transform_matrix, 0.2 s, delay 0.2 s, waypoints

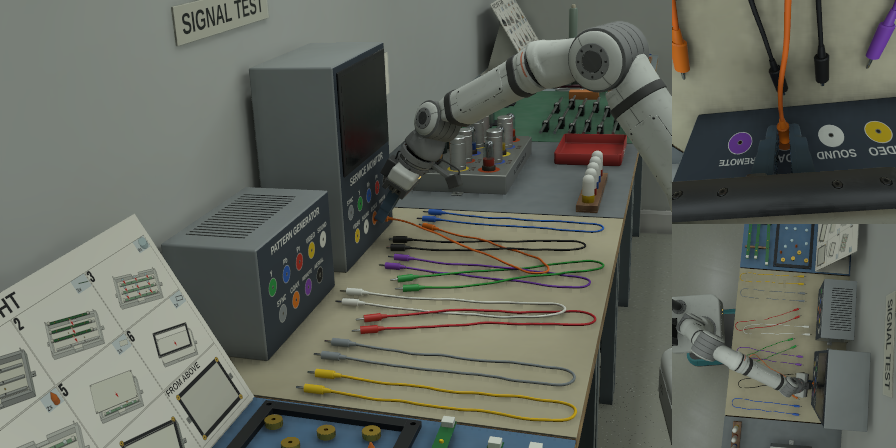R 664 -348 59, 52 -9 -85, 17 99 0, 11. Camera 380 1316 631, 21 -92 -33, -98 -20 -7
matrix: -0.837 0.169 0.520 0.664 0.142 0.986 -0.091 -0.348 -0.528 -0.002 -0.849 0.059; gripper: 0.011

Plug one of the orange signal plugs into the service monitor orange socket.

matrix: -0.833 0.169 0.527 0.663 0.142 0.986 -0.092 -0.347 -0.535 -0.002 -0.845 0.059; gripper: 0.023
